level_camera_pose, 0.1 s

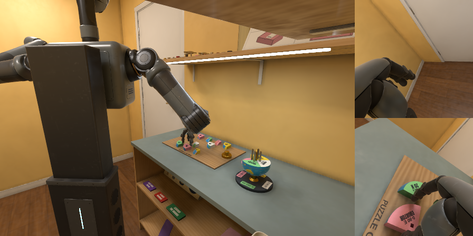R 67 438 1055, 0 100 -8, -50 6 86, 86, tips 17 22 123, 28 96 125, 6 153 101, -17 98 121. L -756 32 1134, 1 100 0, -6 0 -100, 96, tips 17 13 122, 29 -106 123, 6 -107 125, -18 -107 121. Base. Camera 495, 0 25 97, 100 1 0
R517610514500600492450506586086t500500500i500500500m500500500r500500500 L311508533501600500494500400096t500500500i500500500m500500500r500500500 B500500500

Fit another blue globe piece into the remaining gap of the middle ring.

R515614514500600492450506586087t500499500
